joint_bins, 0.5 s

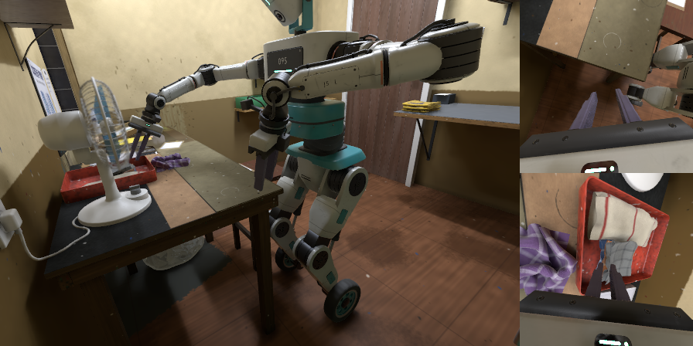R joints 87 57 -106 75 79 -43 -65, 650 -421 824, 53 0 -85, 85 0 53, 16. L joints 89 68 -99 120 98 -67 -14, 380 211 853, -1 -34 -94, -89 -43 16, 44. Torso joints 324. Base. Camera 707 748 1134, -47 -80 -38, -85 53 -6

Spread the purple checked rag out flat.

152 135 135 148 144 71 126 32 128 128 128 128 128 128 128 88 128 128 128 128
